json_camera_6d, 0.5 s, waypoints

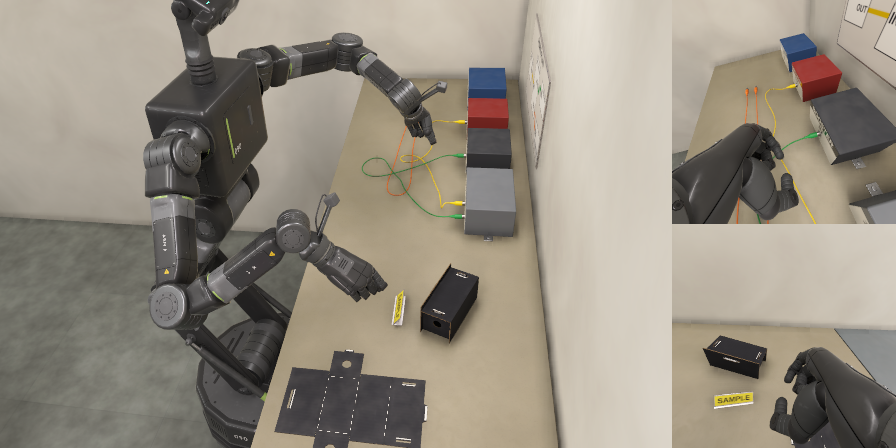R 69 131 1329, 32 48 82, 79 34 -51, 12, tips 17 28 106, 18 66 107, 6 44 74, -10 40 66, -22 39 60. L 292 -245 1840, 44 81 39, -6 46 -89, 12, tips 18 -28 106, 18 -66 108, 6 -44 75, -10 -41 66, -21 -39 60. Base. Camera 1112, -7 -78 -63
{"right": {"position": [0.069, 0.131, 1.329], "rotation": [0.525, -0.808, 0.267, 0.788, 0.342, -0.513], "gripper": 0.012, "thumb": [0.017, 0.028, 0.106], "index": [0.018, 0.066, 0.107], "middle": [0.006, 0.044, 0.074], "ring": [-0.010, 0.040, 0.066], "little": [-0.022, 0.039, 0.060]}, "left": {"position": [0.292, -0.245, 1.840], "rotation": [0.893, -0.369, -0.257, -0.064, 0.460, -0.886], "gripper": 0.012, "thumb": [0.018, -0.028, 0.106], "index": [0.018, -0.066, 0.108], "middle": [0.006, -0.044, 0.075], "ring": [-0.010, -0.041, 0.066], "little": [-0.021, -0.039, 0.060]}, "base": [0.000, 0.000, 0.000]}

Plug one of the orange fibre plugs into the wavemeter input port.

{"right": {"position": [0.069, 0.129, 1.330], "rotation": [0.525, -0.808, 0.267, 0.787, 0.342, -0.513], "gripper": 0.012, "thumb": [0.017, 0.028, 0.106], "index": [0.018, 0.066, 0.107], "middle": [0.006, 0.044, 0.074], "ring": [-0.010, 0.040, 0.066], "little": [-0.021, 0.039, 0.059]}, "left": {"position": [0.293, -0.245, 1.842], "rotation": [0.894, -0.369, -0.256, -0.065, 0.458, -0.886], "gripper": 0.012, "thumb": [0.018, -0.028, 0.106], "index": [0.017, -0.066, 0.107], "middle": [0.006, -0.044, 0.075], "ring": [-0.010, -0.041, 0.066], "little": [-0.021, -0.039, 0.060]}, "base": [0.017, 0.115, 0.108]}
